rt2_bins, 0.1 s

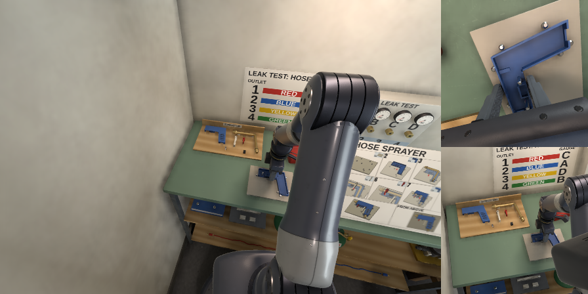R 487 -60 847, 0 0 -100, -98 20 0, 44. Base. Camera 20 155 1527, 67 1 -74, 2 -100 0

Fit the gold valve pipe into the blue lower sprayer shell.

0 128 128 129 128 128 128 135 128 128 128
